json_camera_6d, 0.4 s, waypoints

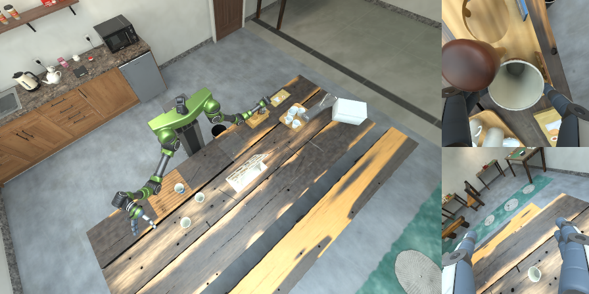R -454 495 1102, 40 91 8, -89 36 29, 126, tips 0 -75 146, 12 74 147, -12 74 147. L 473 -434 2115, 6 46 89, -15 -87 46, 85, tips 0 52 146, 12 -51 147, -12 -50 147. Base. Camera 1850, -6 -46 -89
{"right": {"position": [-0.454, 0.495, 1.102], "rotation": [-0.242, 0.185, -0.953, -0.886, 0.359, 0.294], "gripper": 0.126, "thumb": [0.000, -0.075, 0.146], "index": [0.012, 0.074, 0.147], "middle": [-0.012, 0.074, 0.147]}, "left": {"position": [0.473, -0.434, 2.115], "rotation": [-0.986, 0.163, -0.015, -0.152, -0.875, 0.460], "gripper": 0.085, "thumb": [0.000, 0.052, 0.146], "index": [0.012, -0.051, 0.147], "middle": [-0.012, -0.050, 0.147]}, "base": [0.000, 0.000, 0.000]}

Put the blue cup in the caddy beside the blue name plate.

{"right": {"position": [-0.454, 0.494, 1.102], "rotation": [-0.242, 0.185, -0.953, -0.886, 0.359, 0.294], "gripper": 0.126, "thumb": [0.000, -0.075, 0.146], "index": [0.012, 0.074, 0.147], "middle": [-0.012, 0.074, 0.147]}, "left": {"position": [0.473, -0.436, 2.110], "rotation": [-0.986, 0.163, -0.014, -0.152, -0.875, 0.461], "gripper": 0.100, "thumb": [0.000, 0.060, 0.146], "index": [0.012, -0.058, 0.147], "middle": [-0.012, -0.058, 0.147]}, "base": [0.000, 0.000, 0.000]}
